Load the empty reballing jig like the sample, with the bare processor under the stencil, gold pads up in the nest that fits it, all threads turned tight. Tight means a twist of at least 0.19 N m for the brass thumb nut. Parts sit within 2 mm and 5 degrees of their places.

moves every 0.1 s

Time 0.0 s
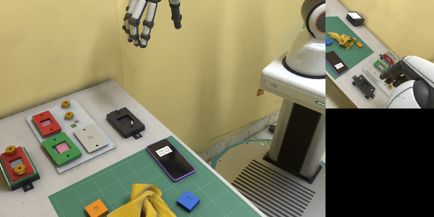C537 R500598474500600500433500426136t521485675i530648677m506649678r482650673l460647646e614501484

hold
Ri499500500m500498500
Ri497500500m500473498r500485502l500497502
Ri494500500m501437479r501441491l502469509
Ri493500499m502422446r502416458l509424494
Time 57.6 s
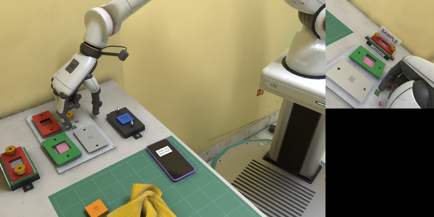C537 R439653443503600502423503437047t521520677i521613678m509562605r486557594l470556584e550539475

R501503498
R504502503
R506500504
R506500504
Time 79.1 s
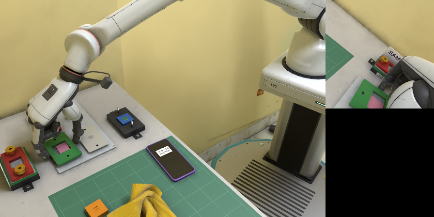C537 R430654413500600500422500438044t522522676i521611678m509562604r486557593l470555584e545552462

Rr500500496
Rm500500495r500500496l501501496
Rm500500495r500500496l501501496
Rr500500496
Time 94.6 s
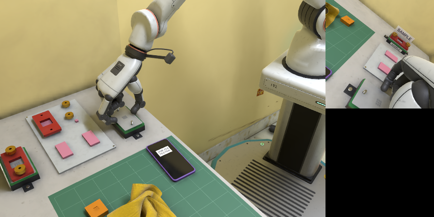C537 R471654442505600503419506442030t522531659i523601657m509563594r486559584l469558576e568520474

hold
hold
hold
R501498500t498503501i500498501
R501496500t499500504i499501505m500499505r500499503l500499502
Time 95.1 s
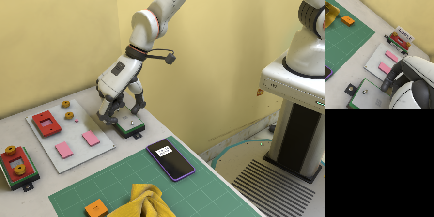C537 R471654442505600503419506442030t522531659i523601658m509563594r486559584l469558576e568520474

R501495500t499496508i499504509m500499510r499500505l500500505
R501494500t501495506i498507509m500499511r499500506l500499505
R501488501499500501500t499496504i499508508m500500507r500500505l500500504
R502482501499500502500t500498502i499508506r500500503
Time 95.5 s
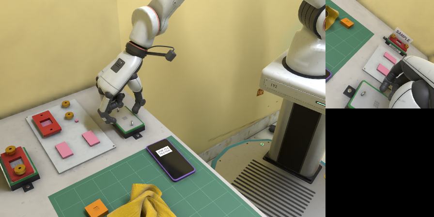C537 R471651442504600502419505442037t522527666i521607668m509561605r485559590l469557581e570518475

R501477501498500503500t499499501i500502501r500500503l501500502
R502479501498500503500i500499499r500499502
R502488501t500499500
R501496500r500499501l500499501
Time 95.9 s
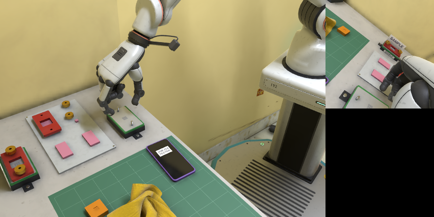C537 R472643443500600500419500442038t521526668i521608669m509562605r486558593l469557583e575515476

R500499500500500500500r500499501
Rl501499501
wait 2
Rt501496503i499506504
Rt502485507i499518509
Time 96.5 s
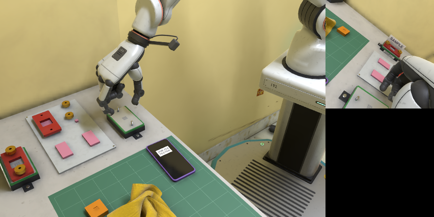C537 R471643442500600500419500442040t521524668i521609670m509562605r486557594l470555584e575515476

Rt498472509i500530509
Rt497470505i501527504
Rt498478501i501520498
Rt504486498i501510497
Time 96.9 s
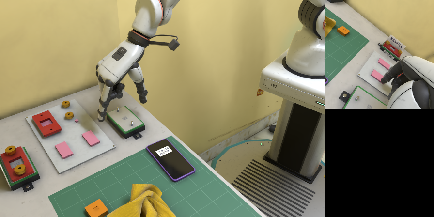C537 R471643442500600500419500442089t519492676i521643678m509562605r486557594l470555584e575515476

Rt502493499
Rt501496499
Ri500501500
hold
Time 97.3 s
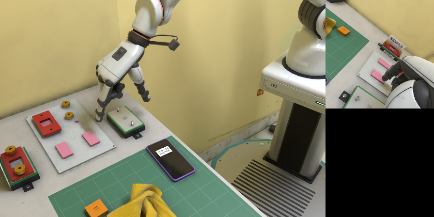C537 R471643442500600500419500442100t521484675i522649676m509562605r486557594l470555584e575515476

Rt500504501i500497501
R497499500t500510502i500486502
R490499500t500515502i500481502
R482499499i500484501
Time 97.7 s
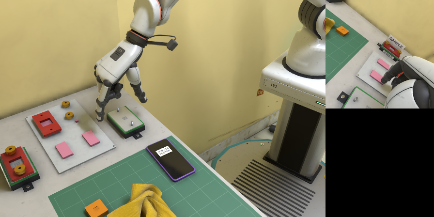C537 R469643442500600500419500442085t522492677i522636678m509562605r486557594l470555584e574516476

R476499499i500488500
R470498499t500503500i500488500
R466498499t500498499i500488500
R465498498t500487497i500488500
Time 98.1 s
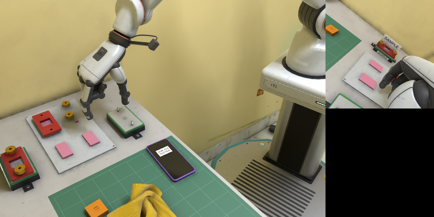C537 R457643442501600500419501442069t522500678i522619678m509562605r486557594l470555584e566522475

R463498497t500497499i500499500
R462497497t500505500i500497500m500500498r500500498l500500499
R461497498t500502500i500497500m500501500r500500501l500500501
R462498498t500504500m500500501r500500501l500500501
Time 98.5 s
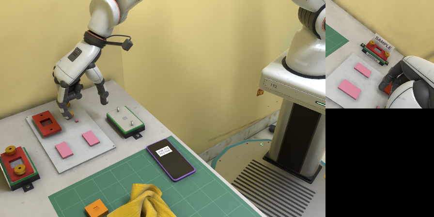C537 R440643441501600500419501442068t522499677i522614678m509562604r486557593l470555584e555533474

R462498498t500507500i500495500m500500501r500500501
R463497497t500511500
R463497497499501502500t500510500
R467498497t500510500
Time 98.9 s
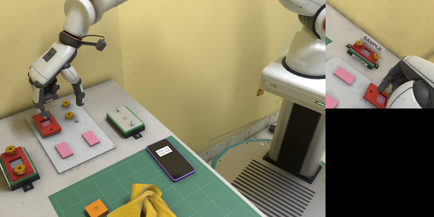C537 R423642441501600500418501442057t522508677i522609678m509562605r486557594l470555585e545548474

R470499498t500511500
R478501498t500511500
R485505499t500510500
R493504499t500501500i500496500m500500499r500500499l501500499
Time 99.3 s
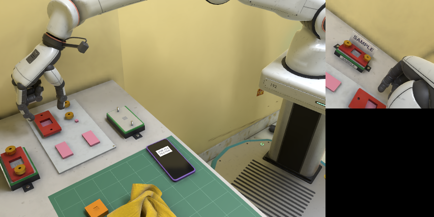C537 R413643440501600500418501442044t522520677i522609678m509562605r486557594l470555585e538564473

R498501500t500501500i499500500m500500501l501500500
Rt500501500i500499500m500500501
Rt500503500i500502500m500500501
hold
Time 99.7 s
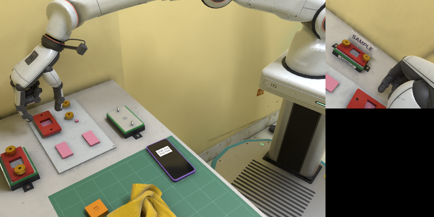C537 R412644440500600500418500443042t522522677i522608678m509562606r486557594l470555585e538565473

R501504500
R501513501
R502519501
R502517501
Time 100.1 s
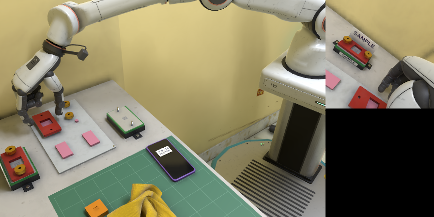C537 R412649440500600500418500443041t522523677i522609678m509562606r486557594l470555585e538567473

R502512500
R501509500
R501504500
hold
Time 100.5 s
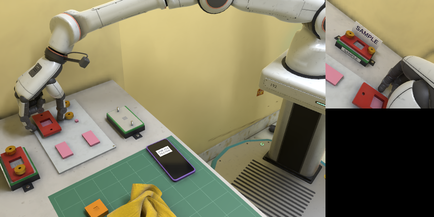C537 R412654440500600500418500443041t522523677i522609678m509562606r486557594l470555585e537569473

Rt500502500i500499500
R501499500t500506500i500495500
hold
Rt500506500i500495500
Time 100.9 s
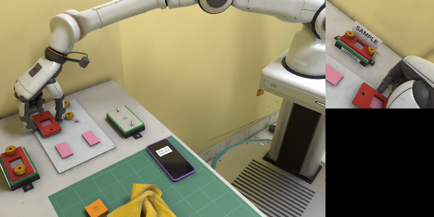C537 R412654440500600500418500443035t522528677i522606678m509562606r486557594l470555585e537569473

Rt500506500i499500500
Rt500506500i500501500
Rt500503499i500497499m500500499
Rt500505498i501493499m500500497r500500498l500500498
Rt500508498i501489499m500499495r500500496l500500496
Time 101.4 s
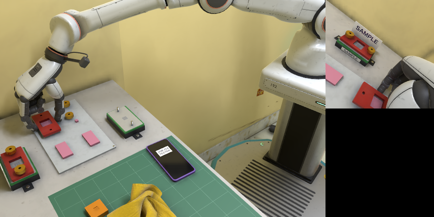C537 R412654440500600500418500443031t522531677i522604678m509562605r486557593l470555584e537569473

Rt500509498i501490499r500500496l501500496
Rt500509499m500500495r500500496l501501496
Rt501510498i501490498m500500495r500500496l501501496
Rr500501496
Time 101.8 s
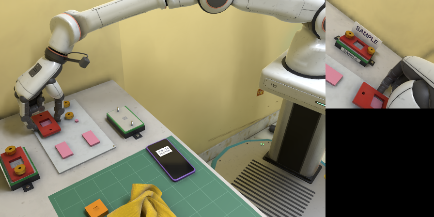C537 R412654440500600500418500443029t522532676i522603678m509561598r486557588l470556579e537569473

Rm500500496r500501496l500501497
R502492500m500500496r500501496l500501497
R502482500
R505472501m500500496r499501496l500501497
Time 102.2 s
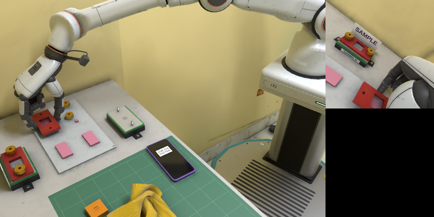C537 R412651440500600500418500443029t522532676i522603678m509561594r486558583l470557575e538567473

R511469501
R520476501m500501497r499502498l500501498
R529487501
R535496501m500502498r500502499l500501499
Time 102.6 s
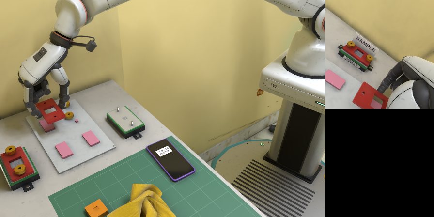C537 R419642441499600500418499443029t522532676i522603678m509562590r486559580l469559573e544551474

R541498502
R547498502
R552498502
R554499502
